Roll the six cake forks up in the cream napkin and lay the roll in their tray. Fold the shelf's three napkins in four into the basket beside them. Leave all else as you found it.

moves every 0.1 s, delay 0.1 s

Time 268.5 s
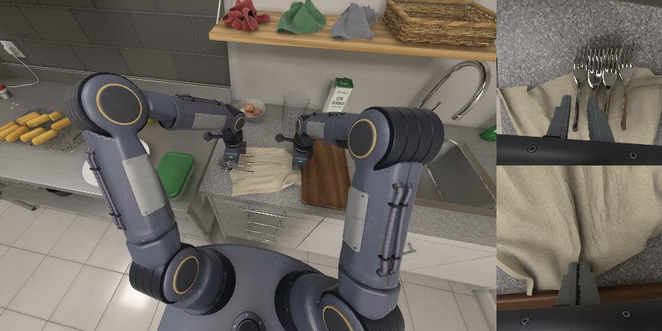C554 R550655362500600500519500598002e556549300 L489648360500600500514500599019e444544313 E511554

L501514498
L500512499
L499510499
L499509499
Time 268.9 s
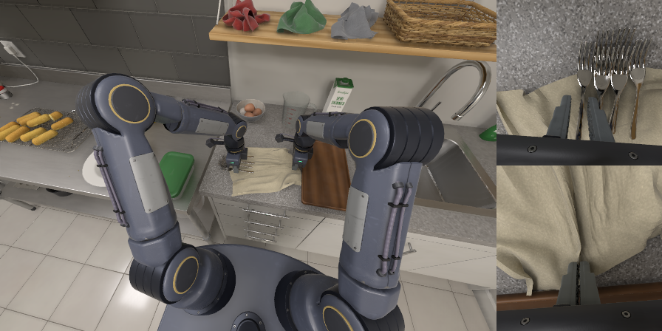C554 R550655362500600500519500598002e556549300 L489654359500600500514500599019e446546315 E511554

L500506499
hold
L500500499
hold
L500499499500500500491
hold
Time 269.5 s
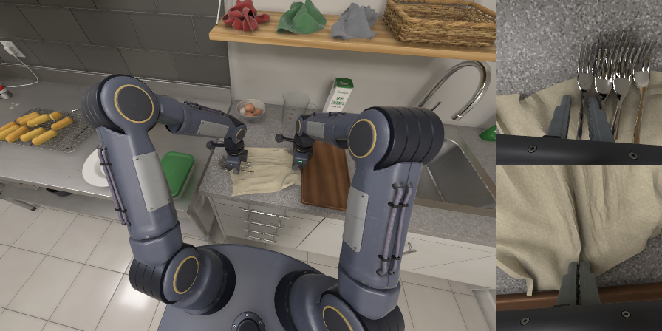C554 R550655362500600500519500598002e556549300 L489656359500600500514500599019e446547317 E511554

hold
L501499499501500500495
hold
L500500499500500500497
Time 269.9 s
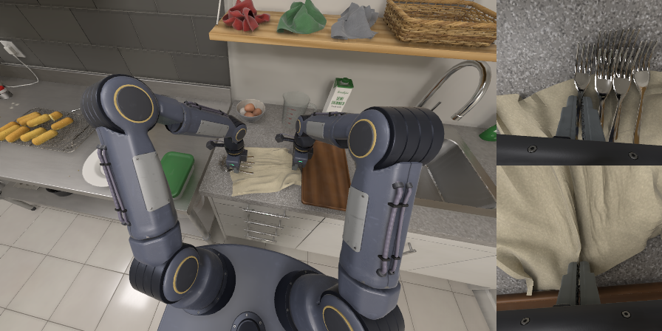C554 R550655362500600500519500598002e556549300 L489656359500600500514500599006e447547317 E511554

hold
R500499499
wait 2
L500492499
L500484499
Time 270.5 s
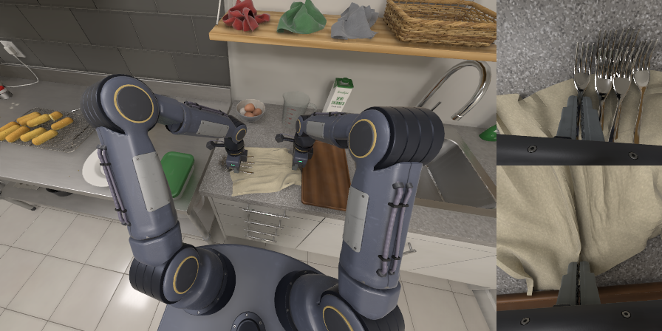C554 R550655362500600500519500598002e556549300 L489656359500600500514500599005e446547317 E511554

L500480499
L500483499
L500487500
L501491500
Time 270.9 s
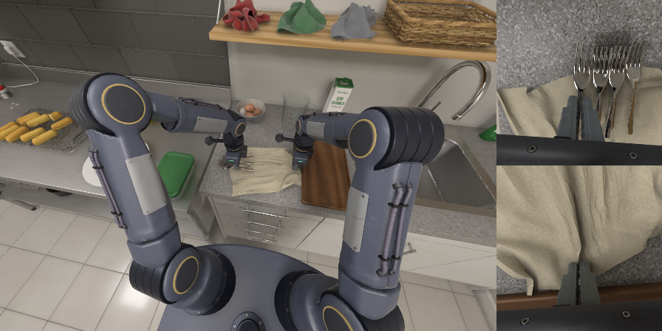C554 R550655362500600500519500598002e556548300 L489649359500600500514500599005e445545313 E511554

L502495504500501500500
L503498511
L505500521500501500500
L507501529
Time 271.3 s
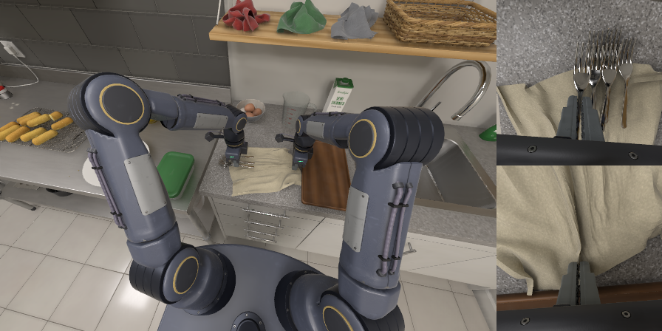C554 R550655362500600500519500598002e556549300 L490647362500600500515500599005e445545314 E511554

L508501538501501500500
L509501543
L510501547500501500500
L511501548500501500500
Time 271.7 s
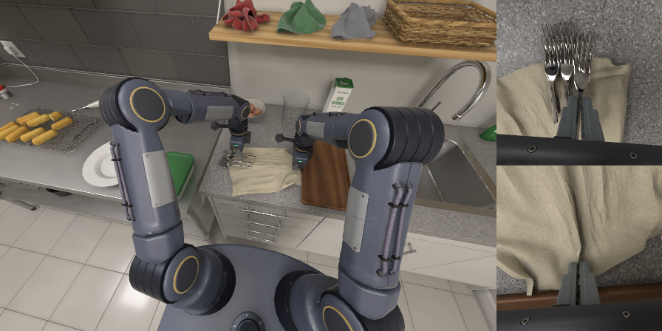C554 R550655362500600500519500598002e556548300 L493648377500600500516500599005e450552323 E511554

L511502548501501500500
L510502545
L509502540501501500500
L508502535501502500500
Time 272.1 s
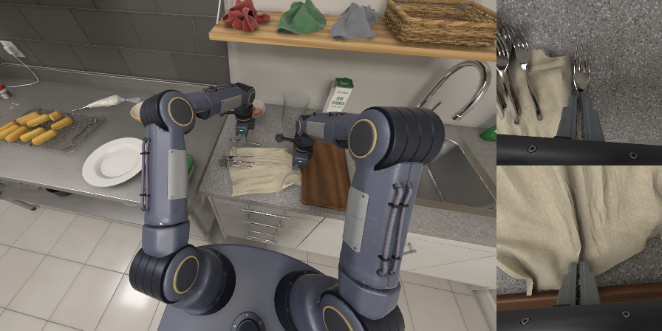C554 R550655362500600500519500598002e556548299 L497649397500600499517500599005e458565334 E511554

L505502525
L503503516
L501503507
L500505501
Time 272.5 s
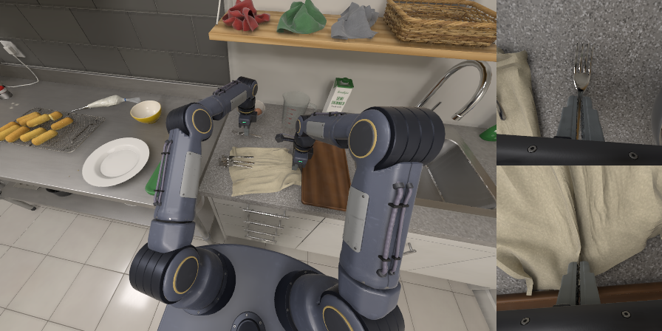C554 R550655362500600500519500598002e556548299 L500650409500600500519500598005e465577340 E511554

L500506499
L500508499
L500509499
L500509498
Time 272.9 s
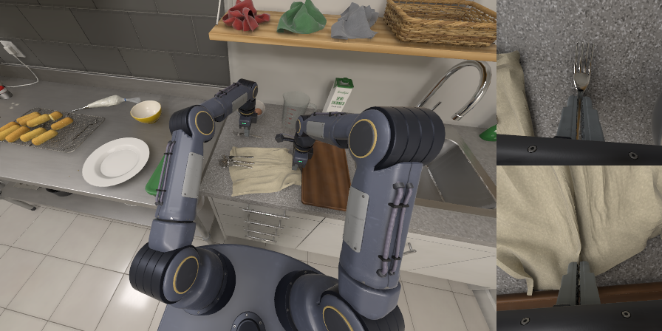C554 R550655362500600500519500598002e556548299 L500653410500600500519500598005e465579341 E511554

L500505498
hold
hold
L500499499500501500510
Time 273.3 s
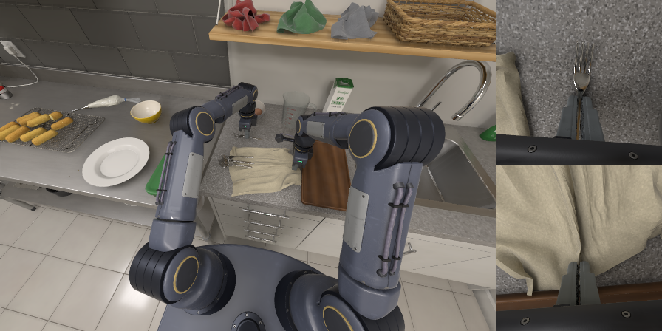C554 R550655362500600500519500598002e556548299 L500656410500600500519500598005e465579341 E511554

L500499499500501500509
hold
hold
hold
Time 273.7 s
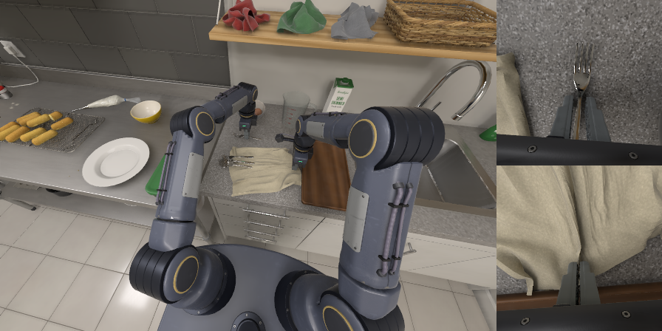C554 R550655362500600500519500598002e556548299 L500656410500600500520500598014e465579341 E511554

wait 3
L500488499
L500477499
L500476499
L499483497500499500500
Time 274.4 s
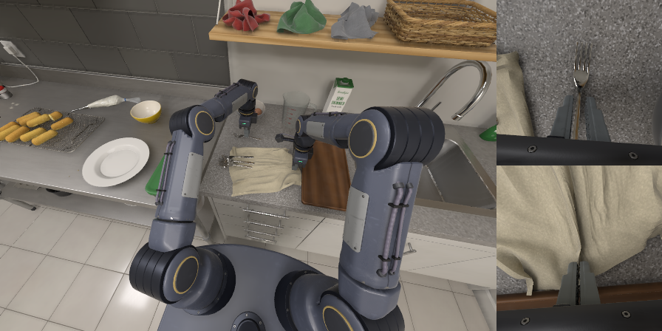C554 R550655362500600500519500598002e556548299 L500652410500600500520500598014e465578340 E511554

L497492489500497500500
L494497478500496501503
L489499464500495500500e476469484
L485500452500494500500e470463478
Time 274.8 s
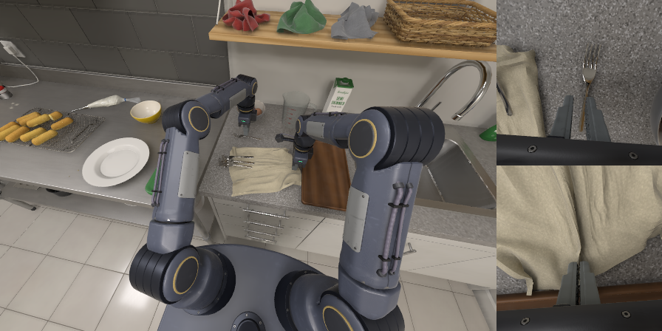C554 R550655362500600500519500598002e556548299 L499647406500600500516500599014e462572337 E511554

L483500446500494500500
L484501447500495500500
L487502458499494500500
L491503470499495500500
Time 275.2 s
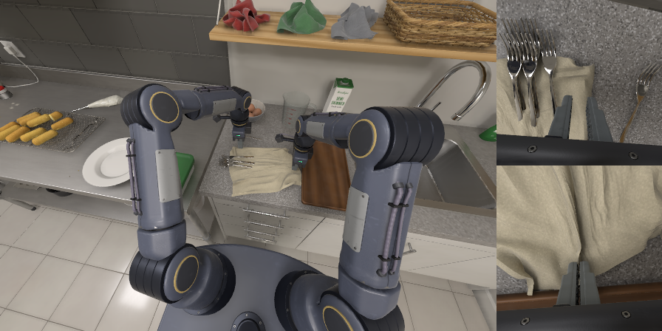C554 R550655362500600500519500598002e556549300 L492648385500600501508499600017e451556327 E511554

L496504484499497500500
L499506494
L500509498
L500511499
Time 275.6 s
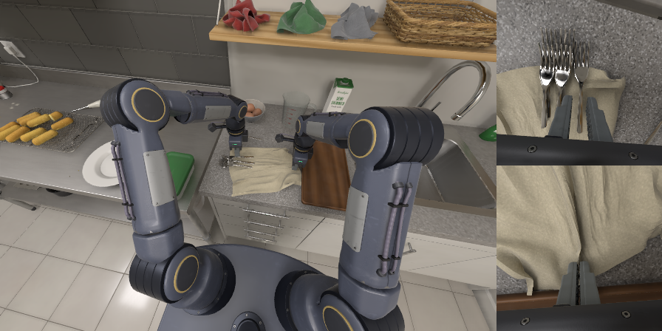C554 R550655362500600500519500598002e556549300 L490650378500600500503500600017e448552323 E511554

L500513499
L500514499
L500509499
hold
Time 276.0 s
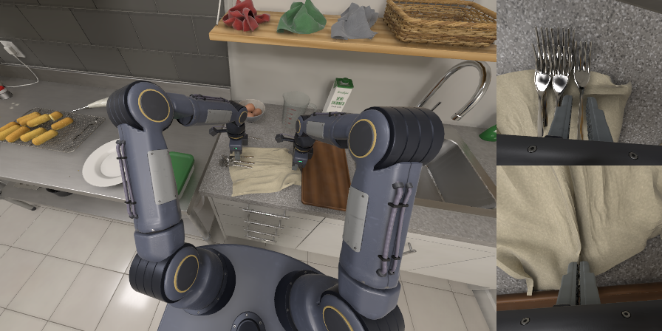C554 R550655362500600500519500598002e556549300 L490655377500600500503500600017e449554325 E511554

hold
hold
L500499499500500500492
hold
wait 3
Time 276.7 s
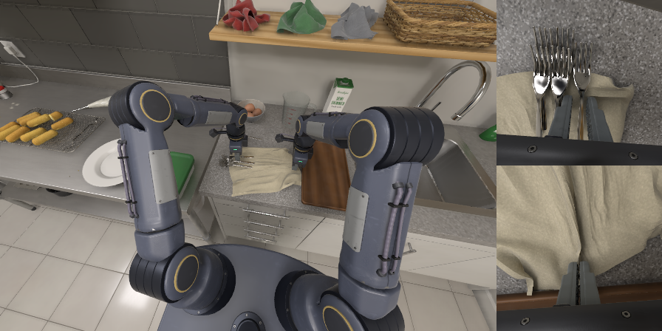C554 R550655362500600500519500598002e556549300 L490656377500600500503500600016e449555325 E511554

L500499499500500500497
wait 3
L501499499500500500497
hold
hold
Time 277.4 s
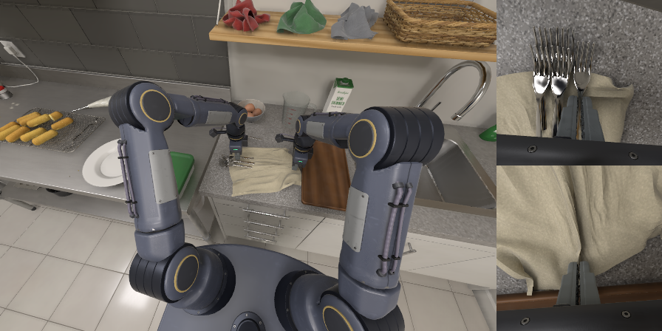C554 R550655362500600500519500598002e556549300 L490656377500600500503500600005e449555325 E511554

hold
L500491499
L500483499
L500481499
L500483499
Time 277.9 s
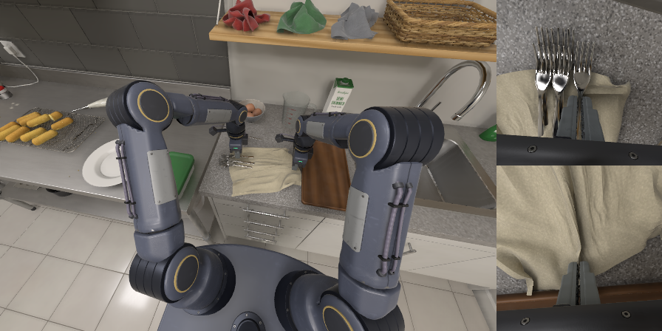C554 R550655362500600500519500598002e556549300 L490653377500600500503500600005e449553324 E511554

L500487499
L501491500
L502496507500502500500
L505499516501504500500
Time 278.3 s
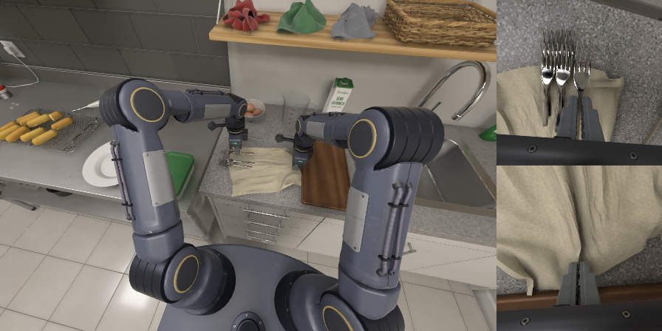C554 R550655362500600500519500598002e556549300 L490648378500600500503500600005e448552322 E511554

L508501528501504500500
L512501538500504500500
L515502548500504500500
L516503551501505500500
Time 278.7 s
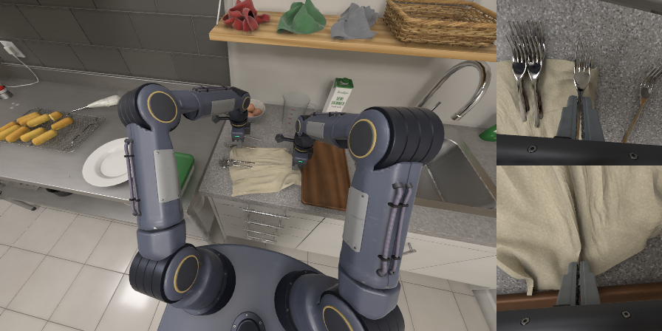C554 R550655362500600500519500598002e556549300 L493648389500600500509500600005e452559329 E511554

L514503548501505500500
L513503543501504500500
L510503533501504500500
L508504523501504501500
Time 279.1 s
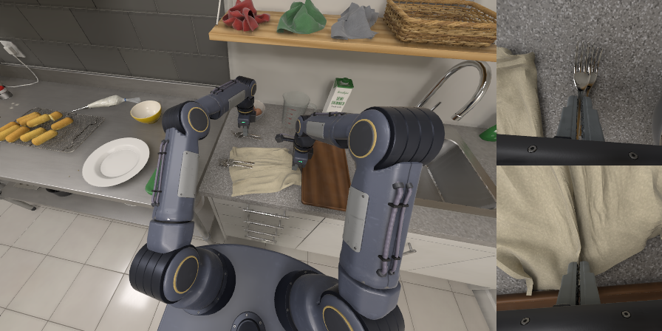C554 R550655362500600500519500598002e556548299 L499649409500600499515501599005e464577340 E511554

L504504512
L501505503501501500500
L499505500
L499507499
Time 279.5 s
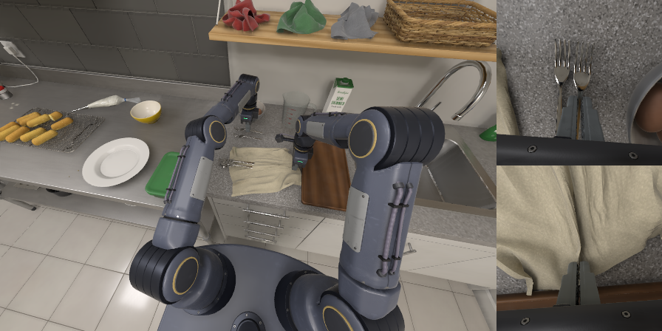C554 R550655362500600500519500598002e555548299 L501652416500600500519500598005e471588343 E511554

L500509498
L500509498
L500506498
hold
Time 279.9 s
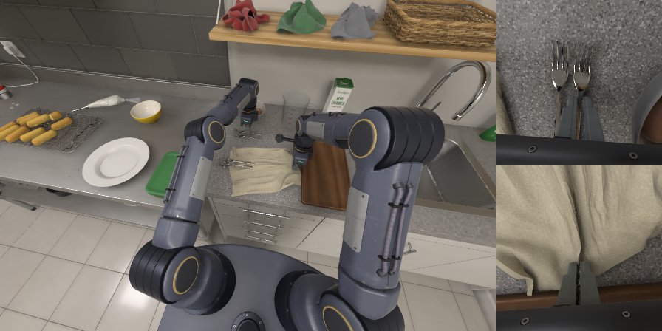C554 R550655362500600500519500598002e556548299 L501655416500600500519500598005e471589344 E511554

hold
hold
L500499499500500500510
L500499499500500500509
L500499498
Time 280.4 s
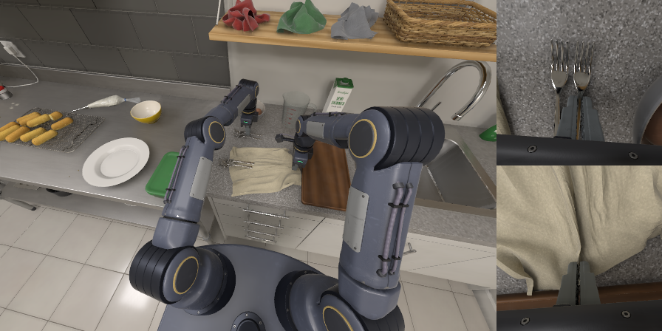C554 R550655362500600500519500598002e556548299 L501656416500600500519500598005e471589344 E511554

hold
hold
hold
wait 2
L500488498
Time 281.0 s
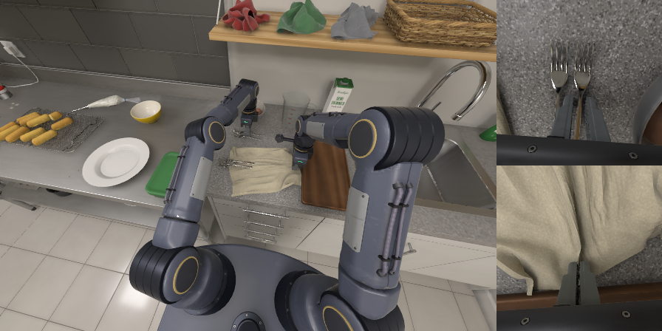C554 R550655362500600500519500598002e556548299 L501656416500600500519500598014e471589344 E511554

L500478498
L500476498
L500483498
L499490496500499500500
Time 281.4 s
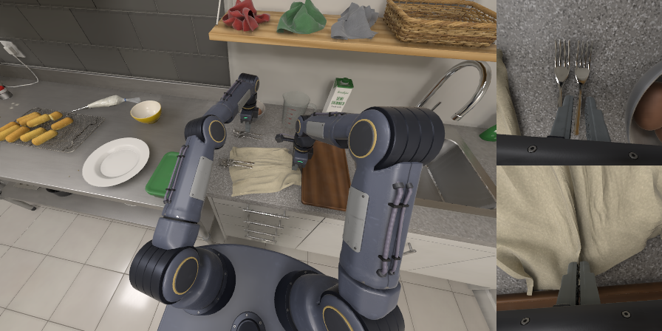C554 R550655362500600500519500598002e556548299 L501650416500600500519500598014e472587343 E511554

L498496493
L497499489500498500500
L496500484500498500500
L495499478500498500500
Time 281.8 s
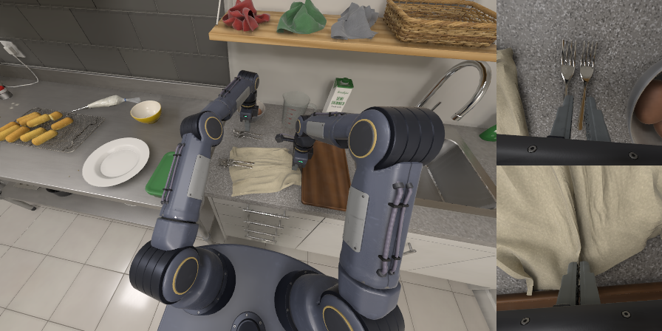C554 R550655362500600500519500598002e556548299 L501647414500600500517500598014e469583342 E511554

L494498473500498500500
L493499468500498500500
L492499464500498500500
L492499460500498500500
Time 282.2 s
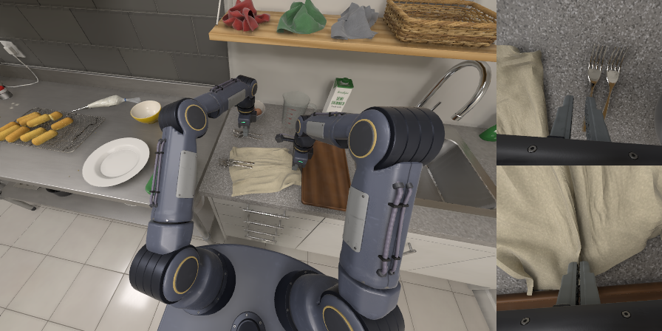C554 R550655362500600500519500598002e556548299 L498647404500600500515500599014e461570337 E511554

L491499456500498500503
L490500453499498500500
L489500449499498500500
L489499447499498500500
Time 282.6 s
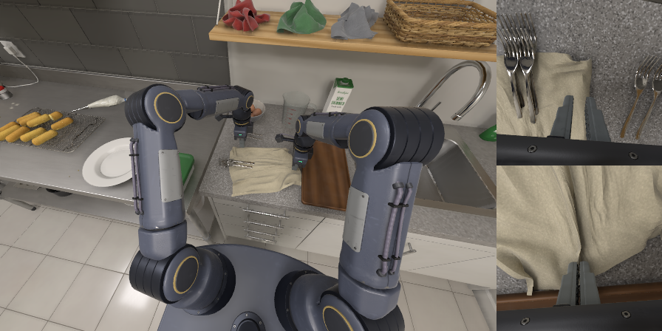C554 R550655362500600500519500598002e556549300 L494647386500600501511499599014e453556327 E511554

L489499447500498500500
L492499464
hold
hold
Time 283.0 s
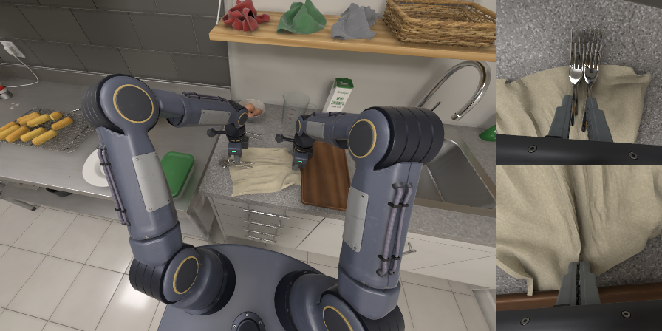C554 R550655362500600500519500598002e556549300 L490647367500600501509499600017e447546316 E511554

hold
hold
hold
L501500497
L502501496
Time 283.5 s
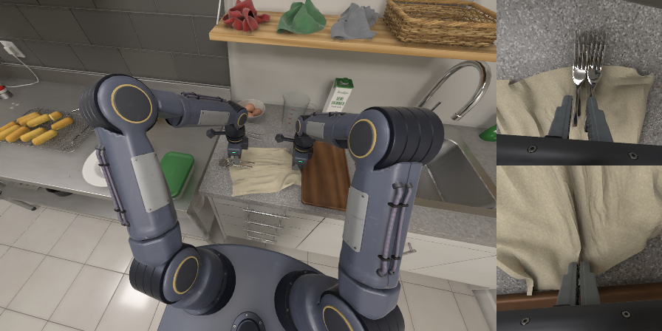C554 R550655362500600500519500598002e556549300 L490647366500600500509500600017e446546316 E511554

L502502496
L502503497
L501505497
L501506498
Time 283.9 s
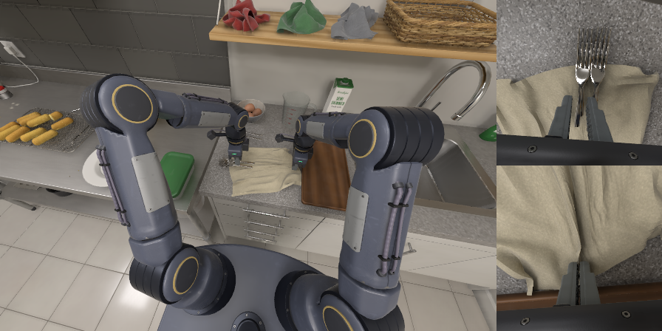C554 R550655362500600500519500598002e556549300 L491648365500600500509500600017e447546316 E511554

L500508499
L500509499
L500511499
L500512499e499508509
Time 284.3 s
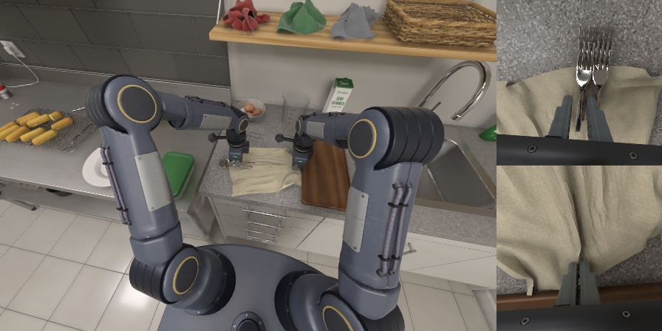C554 R550655362500600500519500598002e556549300 L491652365500600500509500600017e448548318 E511554

L500508499e498506507
Le500503503
hold
hold
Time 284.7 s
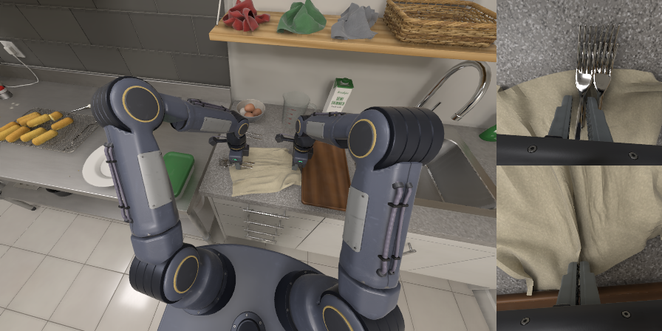C554 R550655362500600500519500598002e556549300 L491656365500600500509500600017e447549320 E511554

L500499499500500500492
hold
hold
hold
L500499499500500500497
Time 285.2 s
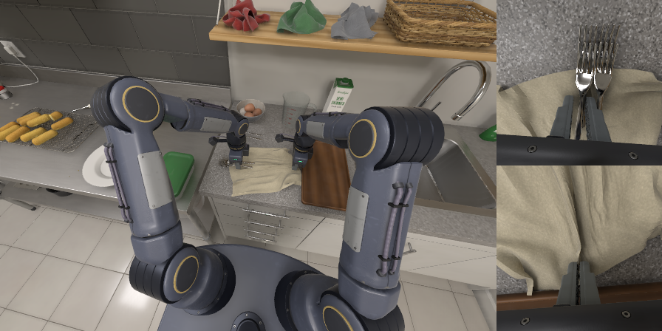C554 R550655362500600500519500598002e556549300 L491655365500600500509500600008e447549320 E511554

hold
L500499499500500500497
hold
hold
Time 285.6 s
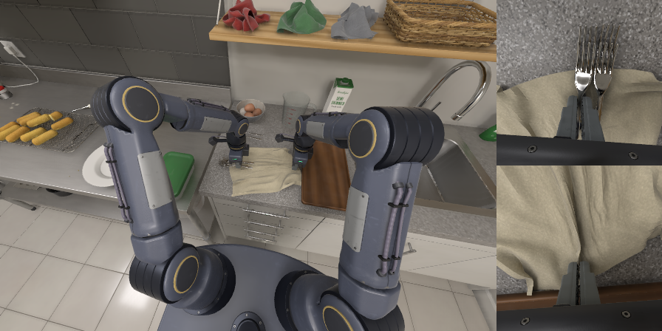C554 R550655362500600500519500598002e556549300 L491655365500600500509500600005e447549320 E511554

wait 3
L498499499
L496498500
L495498500
L495498500
L495498499
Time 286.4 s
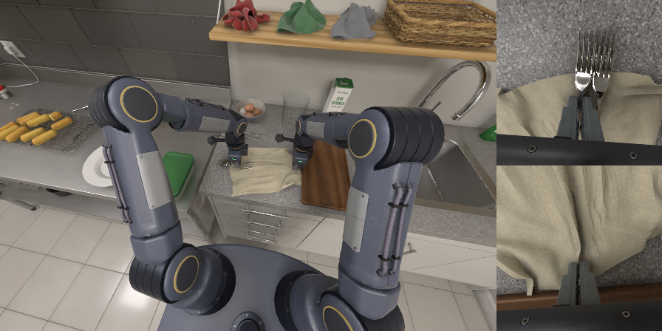C554 R550655362500600500519500598002e556549300 L489655365500600500509500600005e446549319 E511554

L495498499
L494498499
L494498500
L495498500
